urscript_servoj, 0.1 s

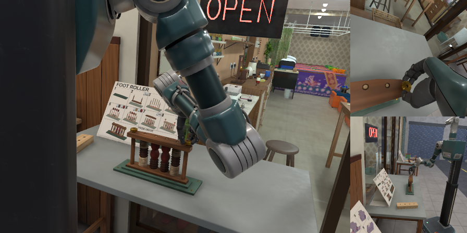R joints -6 33 -14 125 -6 -105 83, 385 -285 176, 0 2 -100, 45 -89 -2, 18, tips 14 30 124, 24 62 125, 6 63 125, -10 42 56, -22 42 51. Torso joints 884. Base. Camera -457 -191 504, 96 -5 -28, -3 -100 9
servoj([-0.1030, 0.5777, -0.2479, 2.1871, -0.1082, -1.8392, 1.4474])
rq_move(207)
set_thumb([0.014, 0.030, 0.124])
set_index([0.024, 0.062, 0.125])
set_middle([0.006, 0.063, 0.125])
set_ring([-0.010, 0.042, 0.056])
set_little([-0.022, 0.042, 0.051])
set_torso([0.884])
set_base([0.000, 0.000, 0.0000])

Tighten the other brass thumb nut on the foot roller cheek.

servoj([-0.0940, 0.5836, -0.2579, 2.1810, -0.0981, -1.8387, 1.4501])
set_thumb([0.014, 0.029, 0.124])
set_index([0.024, 0.063, 0.125])
set_middle([0.006, 0.064, 0.125])
set_ring([-0.010, 0.043, 0.056])
set_little([-0.022, 0.042, 0.050])
set_base([0.000, 0.000, 0.0002])
